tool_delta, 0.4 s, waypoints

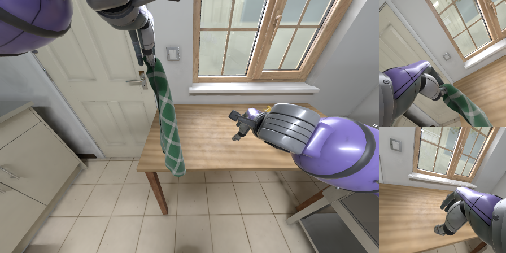R 168 294 327, -18 92 35, 48 -22 85, 46, tips 15 16 125, 21 78 126, 4 78 125, -13 78 122. L -96 81 350, -3 93 36, 10 36 -93, 0, tips 17 -46 121, 17 -56 125, 4 -51 124, -12 -49 122. Base. Head 0 40. Camera 1375, 0 64 77, 100 0 0

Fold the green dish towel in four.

R500482519494509519501t500500500r500500500 L501500501498493489500t501481490i503518492m501504497r500500500 B500500500 E500500
